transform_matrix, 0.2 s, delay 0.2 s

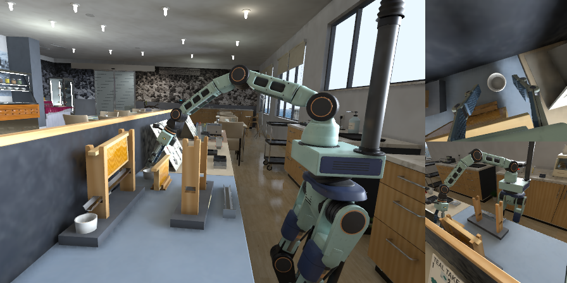R 758 -252 91, 49 -3 -87, -4 -100 1, 86. Base. Camera 427 911 408, 2 -99 -17, -100 -3 4
matrix: 0.872 -0.040 0.488 0.758 -0.031 -0.999 -0.027 -0.252 0.489 0.008 -0.872 0.091; gripper: 0.086
base: 0.000 0.000 0.000

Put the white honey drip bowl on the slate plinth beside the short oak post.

matrix: 0.870 -0.040 0.491 0.768 -0.032 -0.999 -0.024 -0.251 0.491 0.005 -0.871 0.064
